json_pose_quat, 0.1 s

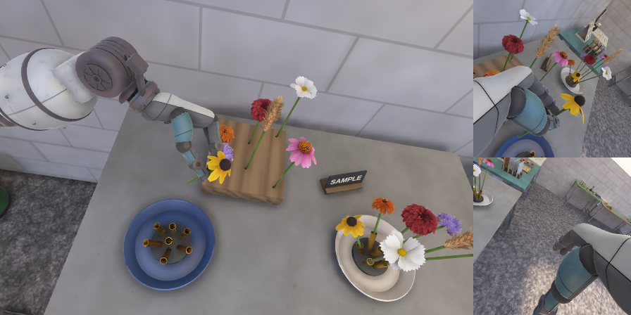R 690 68 1270, 0 0 -100, 100 0 0, 119, tips 21 -14 152, 30 130 154, 6 130 155. L 673 619 1101, 60 -64 -48, -56 -76 32, 2, tips 21 -44 153, 30 -65 154, 6 -67 154. Base. Camera 744 377 1567, -5 53 -85, 94 31 14
{"right": {"position": [0.690, 0.068, 1.270], "rotation": [0.000, 0.707, 0.707, 0.000], "gripper": 0.119, "thumb": [0.021, -0.014, 0.152], "index": [0.030, 0.130, 0.154], "middle": [0.006, 0.130, 0.155]}, "left": {"position": [0.673, 0.619, 1.101], "rotation": [0.287, 0.838, -0.192, 0.422], "gripper": 0.002, "thumb": [0.021, -0.044, 0.153], "index": [0.030, -0.065, 0.154], "middle": [0.006, -0.067, 0.154]}, "base": [0.000, 0.000, 0.000]}

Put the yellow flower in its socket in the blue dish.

{"left": {"position": [0.703, 0.577, 1.084], "rotation": [0.321, 0.837, -0.206, 0.393], "gripper": 0.000, "thumb": [0.022, -0.050, 0.151], "index": [0.030, -0.061, 0.153], "middle": [0.006, -0.066, 0.154]}}
